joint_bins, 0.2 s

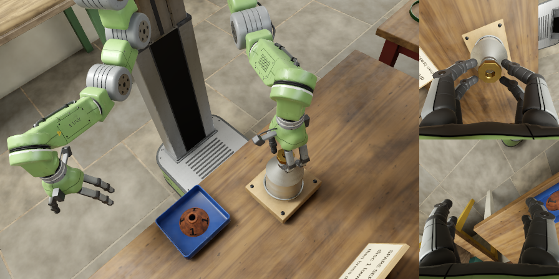R joints 59 -13 75 54 114 155 2, 299 -556 158, 0 0 -100, 59 81 0, 126, tips 18 -74 147, 18 74 147, -18 74 147, -18 -74 147. L joints -29 58 -1 53 124 143 133, 608 -96 193, -1 0 -100, -94 34 0, 42, tips 19 29 147, 18 -29 146, -18 -29 147, -18 29 147. Torso joints 760. Base. Camera 889 -471 943, -50 29 -81, 66 74 -14

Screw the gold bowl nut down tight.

128 128 128 128 128 128 128 255 128 128 128 128 128 128 128 128 128 128 128 128 128 126 128 130 128 127 129 68 128 124 128 128 131 129 128 132 128 128 124 128 128 128 128 128
